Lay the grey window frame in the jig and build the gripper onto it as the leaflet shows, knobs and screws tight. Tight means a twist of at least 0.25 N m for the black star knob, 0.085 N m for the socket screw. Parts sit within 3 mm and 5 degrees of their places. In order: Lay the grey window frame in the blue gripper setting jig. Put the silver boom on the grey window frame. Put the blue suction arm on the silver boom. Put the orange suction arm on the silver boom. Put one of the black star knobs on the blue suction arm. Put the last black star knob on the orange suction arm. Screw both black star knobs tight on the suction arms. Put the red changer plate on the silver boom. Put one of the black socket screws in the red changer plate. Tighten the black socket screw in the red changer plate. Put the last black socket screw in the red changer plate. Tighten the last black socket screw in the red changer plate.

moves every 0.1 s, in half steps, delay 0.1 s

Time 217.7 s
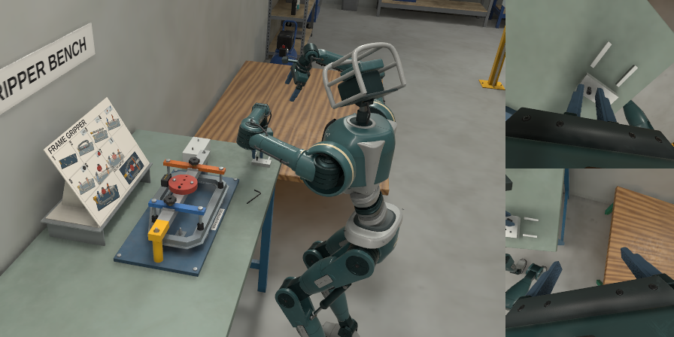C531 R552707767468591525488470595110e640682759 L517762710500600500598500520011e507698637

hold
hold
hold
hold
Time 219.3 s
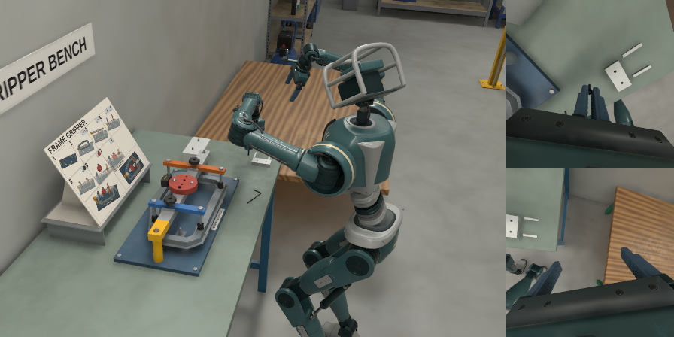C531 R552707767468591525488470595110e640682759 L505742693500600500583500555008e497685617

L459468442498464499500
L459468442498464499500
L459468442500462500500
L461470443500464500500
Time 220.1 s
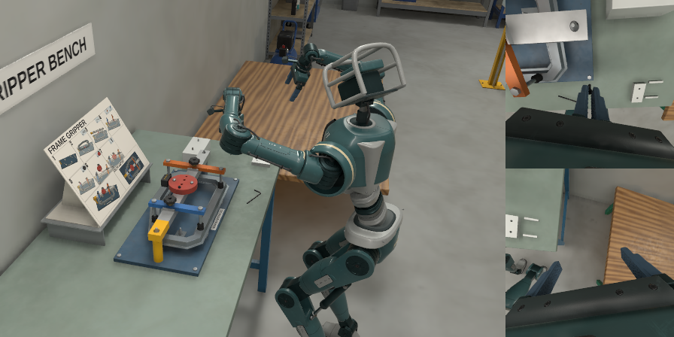C531 R552707767468591525488470595110e640682759 L487728667501600500541500591008e494680592

L459474442499464502500
L461474443499464502500
L461474443500464500500e507490456
L459476442500462500500e508488459
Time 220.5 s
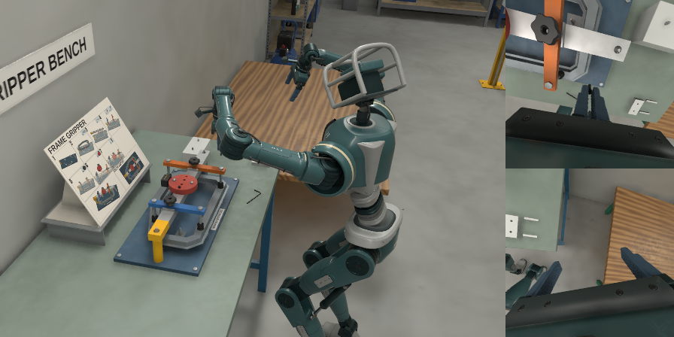C531 R552707767468591525488470595110e640682759 L478722655500600500514500599008e494678582

L459478442500462500500
L461478443500464500500
L461480443499464502500
L459484442499464502500
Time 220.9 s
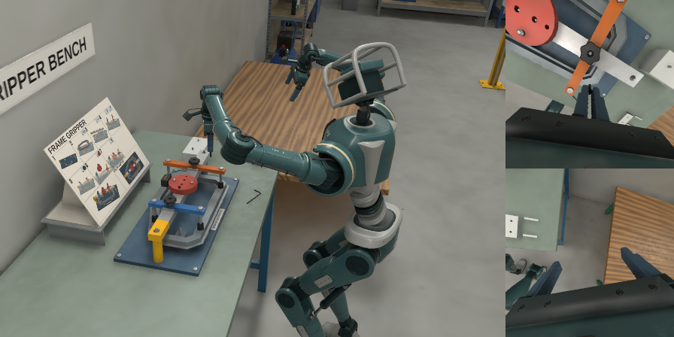C531 R552707767468591525488470595110e640682759 L469717642500600501485499599008e496677573

L459490442498464499500
L459496442498464499500
L460498444500464500500
L462502445500464500500
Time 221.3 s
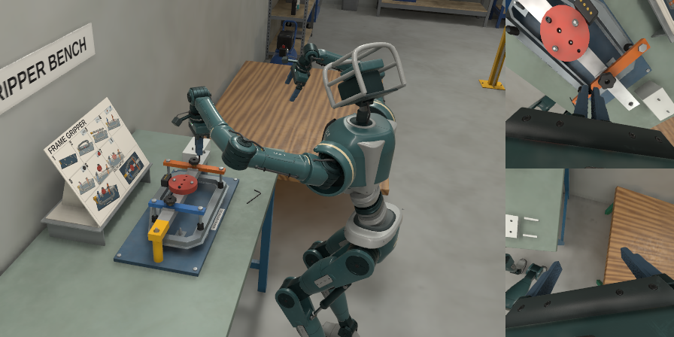C531 R552707767468591525488470595110e640682759 L459716629501600500459500591008e497679567

L463504447499468502500
L471510458499476502500
L483516474500484500500
L491516489500492500500
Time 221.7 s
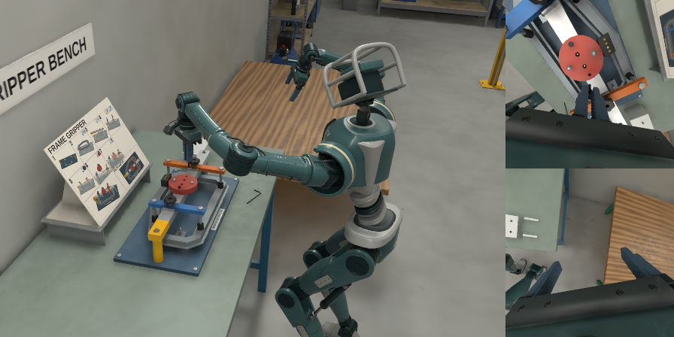C531 R552707767468591525488470595110e640682759 L452717619500600500440500580008e498681563

L497512497
hold
hold
hold
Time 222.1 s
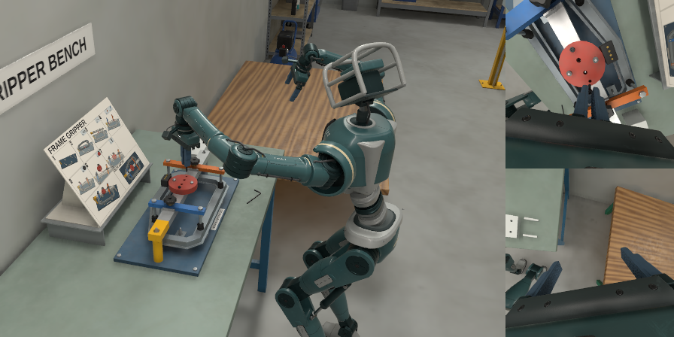C531 R552707767468591525488470595110e640682759 L452720618500600500438500579008e498681562

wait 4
L500504500
L500508500
L500514500
L500518500
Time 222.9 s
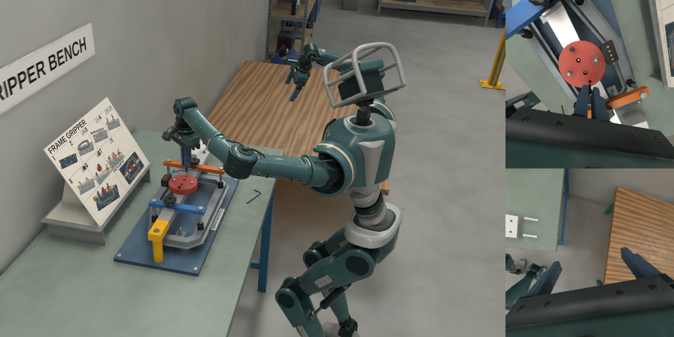C531 R552707767468591525488470595110e640682759 L452722618500600500438500579008e498682562

L499520502
L499520502
L500522500
L500524500
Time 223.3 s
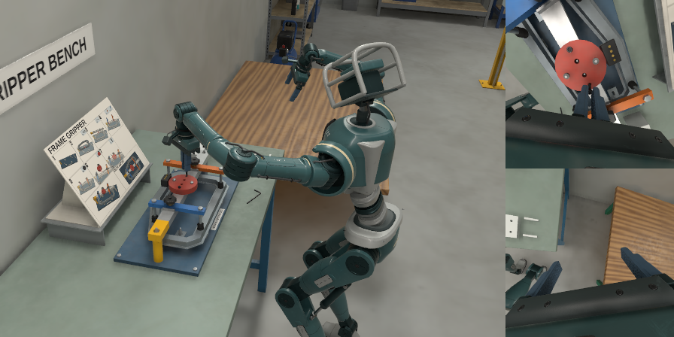C531 R552707767468591525488470595110e640682759 L452726618500600500438500579008e498684561

L500522500e501502496
L500518500e504500495
L500512500
hold
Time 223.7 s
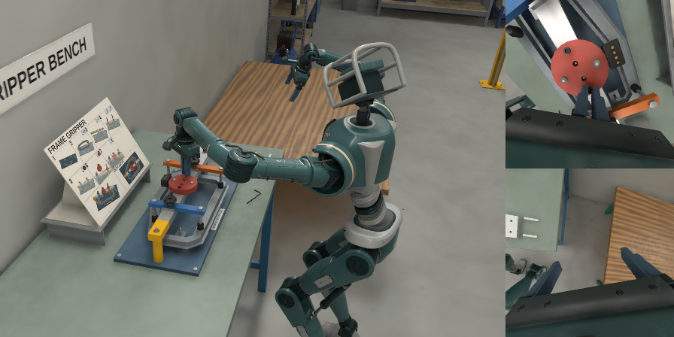C531 R552707767468591525488470595110e640682759 L452730618500600500438500579008e498684561

L500506500
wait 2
L499506502501546498500
L499506502499592498500
L500506500499608498500
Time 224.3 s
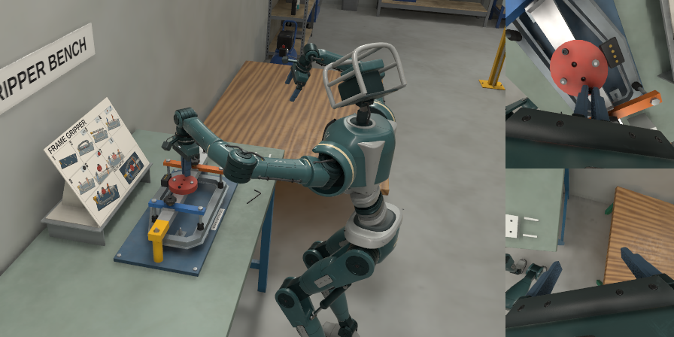C531 R552707767468591525488470595110e640682759 L451730618500600500458500591008e497685561

L500506500501610498500
L500506500501610498500e501502498
L500506500501610498500
L500506500499610498500
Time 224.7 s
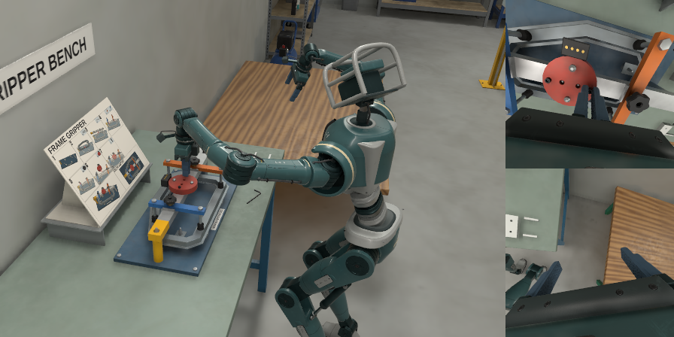C531 R552707767468591525488470595110e640682759 L451730618500600500548500588008e497686560

L500506500499610498500
L500506500499610498500
L500506500501610498500
L500506500501612498500e500498500
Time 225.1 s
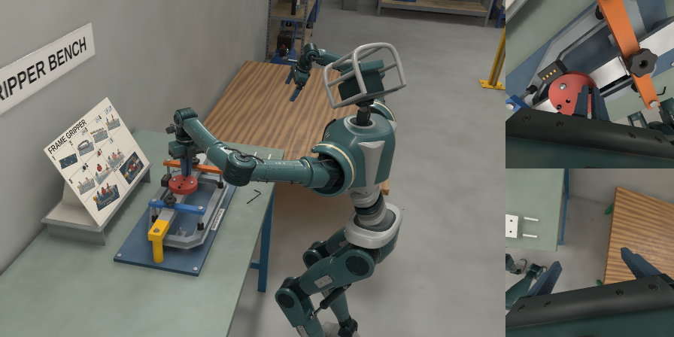C531 R552707767468591525488470595110e640682759 L452730618500600500597500524008e497687561

L500506500499610498500
L500506500499610498500
L500506500499610498500
L500506500501610498500
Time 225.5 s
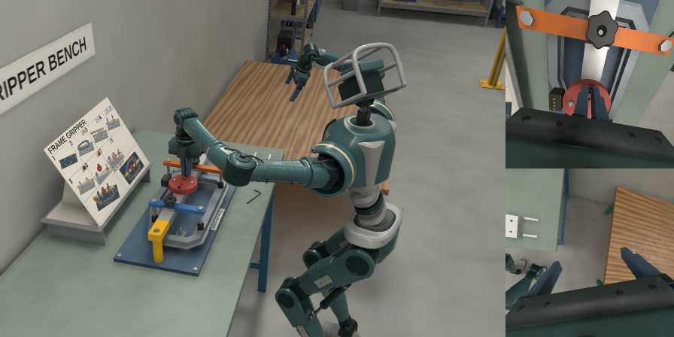C531 R552707767468591525488470595110e640682759 L452730618500600500589500453008e497688561

L500506500501610498500
L500506500499610498500
L499506502499610498500e499500502
L499506502499610498500
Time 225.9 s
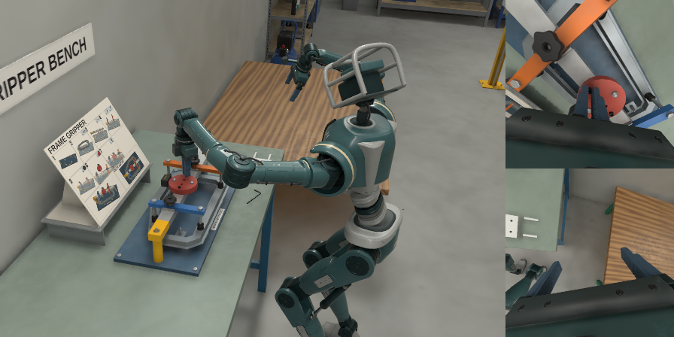C531 R552707767468591525488470595110e640682759 L452730618500600500526500403008e497689561

L499506502499610498500
L499506502501610498500
L499506502501602498500
L499506502501564498500
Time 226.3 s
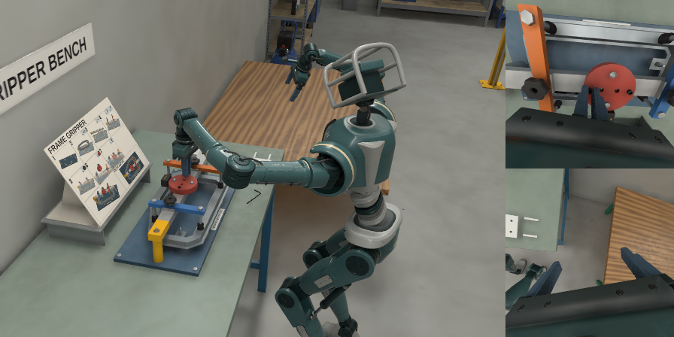C531 R552707767468591525488470595110e640682759 L452730618500600500447500415008e496690561

L499506502500524500500
hold
hold
L499506502500500500514
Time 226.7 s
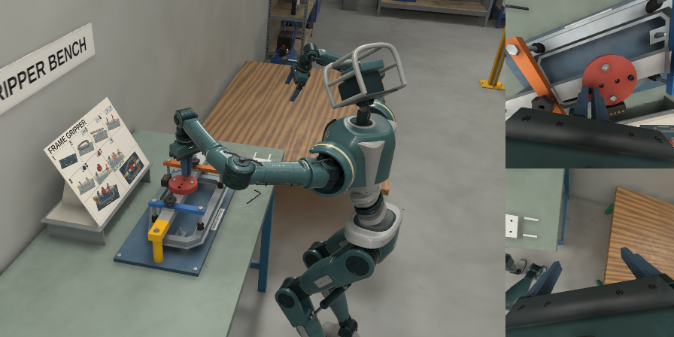C531 R552707767468591525488470595110e640682759 L452730618500600500432500427008e496690561

L499506502500500500508
hold
hold
L500498500500478500500
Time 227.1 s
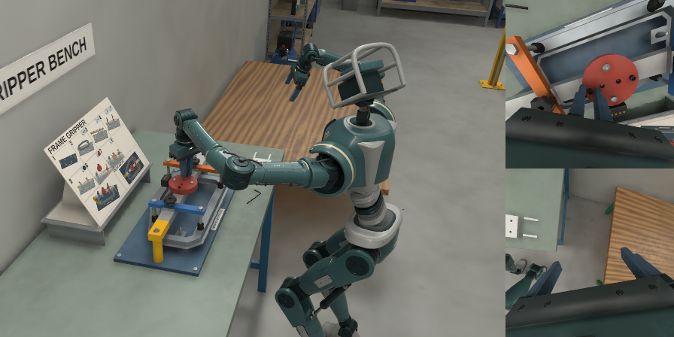C531 R552707767468591525488470595110e640682759 L452731618500600500432500427016e496690561

L500498500500436500500e502490501
L500500500500408500500
L500500500499400502500
L500500500499398502500
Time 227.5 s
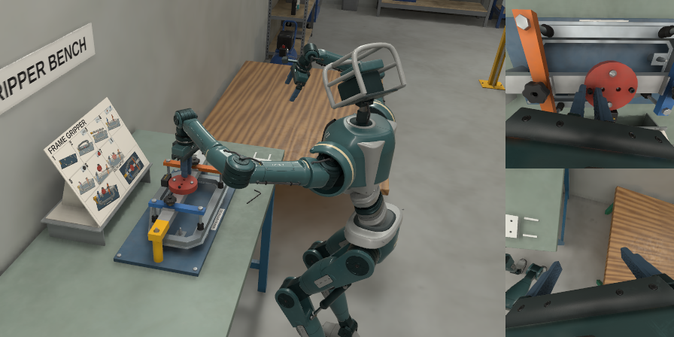C531 R552707767468591525488470595110e640682759 L452730618501600500476500403016e497689561

L500500500500396500500
L500500500502398501500
L500500500501398502500e503492497
L500500500499398502500
